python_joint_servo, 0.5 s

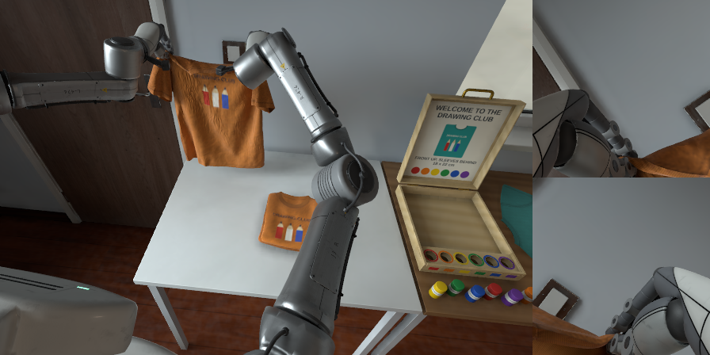R joints 91 39 -42 65 -150 57 -138, 897 -93 502, 70 3 -71, 71 3 70, 0, tips 17 43 135, 25 54 136, 6 54 137, -11 51 131. L joints 116 55 -112 84 30 -42 102, 885 182 505, 70 3 -71, -71 -3 -70, 0, tips 17 -41 135, 26 -53 135, 9 -53 136, -11 -52 132. Torso joints 633. Base. Camera 25 -223 863, 71 7 -70, 13 -99 4
right.servo_j([1.590, 0.678, -0.735, 1.131, -2.613, 0.993, -2.404])
right.gripper.move(0.000)
right.move_thumb(0.017, 0.043, 0.135)
right.move_index(0.025, 0.054, 0.136)
right.move_middle(0.006, 0.054, 0.137)
right.move_ring(-0.011, 0.051, 0.131)
left.servo_j([2.026, 0.955, -1.949, 1.470, 0.528, -0.737, 1.782])
left.gripper.move(0.000)
left.move_thumb(0.017, -0.041, 0.135)
left.move_index(0.026, -0.053, 0.135)
left.move_middle(0.009, -0.053, 0.136)
left.move_ring(-0.011, -0.052, 0.132)
torso.move(0.633)
base.move(0.000, 0.000, 0.000)

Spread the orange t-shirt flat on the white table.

right.servo_j([1.505, 0.731, -0.914, 1.311, -2.856, 0.907, -2.042])
right.move_thumb(0.022, 0.076, 0.119)
right.move_index(0.019, 0.034, 0.126)
right.move_middle(0.006, 0.042, 0.130)
right.move_ring(-0.011, 0.052, 0.131)
left.servo_j([1.814, 0.967, -1.868, 1.508, 0.104, -0.840, 2.036])
left.move_thumb(0.021, -0.076, 0.119)
left.move_index(0.020, -0.034, 0.126)
left.move_middle(0.006, -0.042, 0.130)
